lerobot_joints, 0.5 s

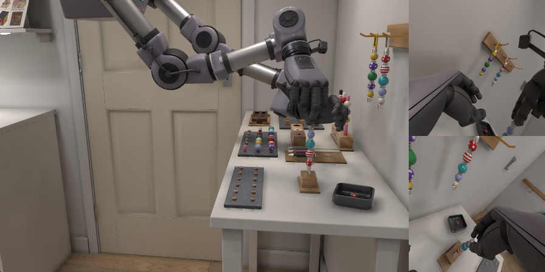R joints 28 -10 78 -44 -93 66, 572 -291 159, 0 0 -100, 34 -94 0, 7, tips 14 35 124, 21 58 126, 5 56 126, -12 43 55, -28 40 51. L joints 42 -17 27 100 -43 -51, 619 -186 142, 0 -98 -19, -95 6 -29, 21, tips 15 -29 125, 22 -65 126, 5 -65 125, -12 -65 122, -32 -65 109. Torso joints 620. Base. Camera 481 -1140 338, -17 95 -25, 99 17 -2
{"right_j1.pos": 28.3, "right_j2.pos": -10.1, "right_j3.pos": 78.5, "right_j4.pos": -44.1, "right_j5.pos": -93.4, "right_j6.pos": 65.6, "right_grip.pos": 8, "right_thumb_x.pos": 14.3, "right_thumb_y.pos": 34.8, "right_thumb_z.pos": 124.3, "right_index_x.pos": 21.4, "right_index_y.pos": 58.4, "right_index_z.pos": 125.6, "right_middle_x.pos": 5.0, "right_middle_y.pos": 55.9, "right_middle_z.pos": 125.7, "right_ring_x.pos": -11.8, "right_ring_y.pos": 42.9, "right_ring_z.pos": 55.4, "right_little_x.pos": -27.7, "right_little_y.pos": 39.7, "right_little_z.pos": 51.0, "left_j1.pos": 41.9, "left_j2.pos": -17.5, "left_j3.pos": 27.0, "left_j4.pos": 100.3, "left_j5.pos": -43.2, "left_j6.pos": -50.9, "left_grip.pos": 22, "left_thumb_x.pos": 15.3, "left_thumb_y.pos": -29.0, "left_thumb_z.pos": 124.7, "left_index_x.pos": 22.0, "left_index_y.pos": -64.8, "left_index_z.pos": 125.5, "left_middle_x.pos": 5.0, "left_middle_y.pos": -64.7, "left_middle_z.pos": 125.4, "left_ring_x.pos": -12.4, "left_ring_y.pos": -65.1, "left_ring_z.pos": 121.8, "left_little_x.pos": -31.9, "left_little_y.pos": -65.2, "left_little_z.pos": 109.3, "t1.pos": 620.4, "forward.pos": 0.0, "left.pos": 0.0, "turn_left.pos": 0.0}

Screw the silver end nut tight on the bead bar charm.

{"right_j1.pos": 19.3, "right_j2.pos": 1.6, "right_j3.pos": 99.7, "right_j4.pos": -2.6, "right_j5.pos": -82.3, "right_j6.pos": 6.5, "right_grip.pos": 16, "right_thumb_x.pos": 14.7, "right_thumb_y.pos": 31.2, "right_thumb_z.pos": 124.3, "right_index_x.pos": 21.4, "right_index_y.pos": 62.3, "right_index_z.pos": 125.6, "right_middle_x.pos": 5.0, "right_middle_y.pos": 61.9, "right_middle_z.pos": 125.6, "right_ring_x.pos": -11.8, "right_ring_y.pos": 41.7, "right_ring_z.pos": 60.6, "right_little_x.pos": -27.6, "right_little_y.pos": 38.6, "right_little_z.pos": 55.2, "left_j1.pos": 41.9, "left_j2.pos": -17.5, "left_j3.pos": 26.9, "left_j4.pos": 100.4, "left_j5.pos": -43.1, "left_j6.pos": -51.0, "left_grip.pos": 21, "left_thumb_x.pos": 15.3, "left_thumb_y.pos": -29.9, "left_thumb_z.pos": 124.2, "left_index_x.pos": 22.0, "left_index_y.pos": -64.7, "left_index_z.pos": 125.1, "left_middle_x.pos": 5.0, "left_middle_y.pos": -64.8, "left_middle_z.pos": 125.4, "left_ring_x.pos": -12.6, "left_ring_y.pos": -65.1, "left_ring_z.pos": 121.8, "left_little_x.pos": -31.8, "left_little_y.pos": -65.5, "left_little_z.pos": 109.3, "t1.pos": 620.5, "forward.pos": 0.0, "left.pos": -0.1, "turn_left.pos": 0.0}
